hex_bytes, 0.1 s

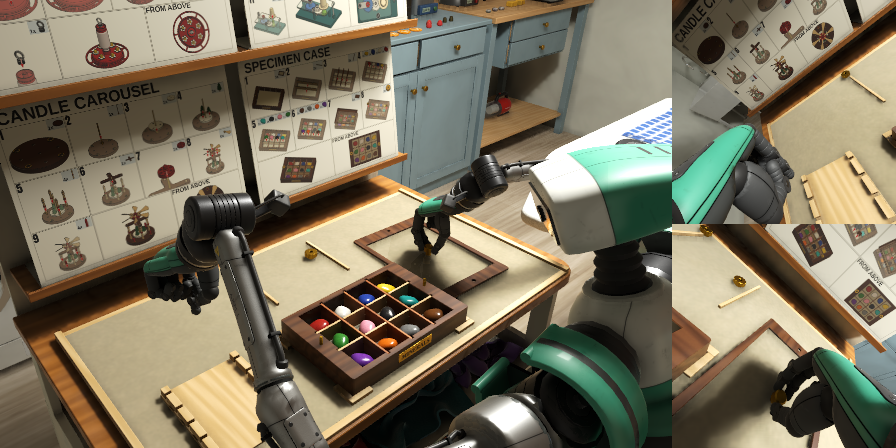R 205 674 1071, 0 100 1, -72 0 70, 11, tips 16 34 124, 24 61 125, 5 57 125, -10 40 63, -21 39 56. L -194 523 665, -1 100 -1, 71 0 -70, 0, tips 21 -44 80, 18 -48 125, 6 -43 75, -10 -40 66, -22 -39 60. Base. Camera 709, 0 50 87, 100 -1 0

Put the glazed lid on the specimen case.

7FF7FF793800800800FFF8008008008008008008008008008017FF7EE7FC8017F4800800800800800800FFF800800800800800800800800800800800800800800800800800800
